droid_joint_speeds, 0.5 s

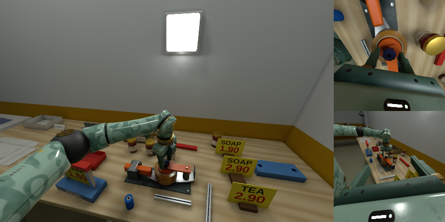R joints -3 48 49 133 -80 84 -73, 359 -298 1152, 49 86 -14, 85 -44 28, 110. L joints 92 21 -84 81 -133 111 89, 550 89 926, 0 -1 -100, 91 -41 1, 50. Torso joints 288. Base. Camera 177 16 1356, 89 16 -42, 18 -98 0

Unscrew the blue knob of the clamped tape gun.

[0.00, 0.00, 0.00, 0.00, 0.00, 0.00, 0.00, 0.00, 0.20, 0.00, -0.28, 0.00, 0.33, -0.25, -1.94, 0.54, 0.000, 0.000, 0.000, 0.000]
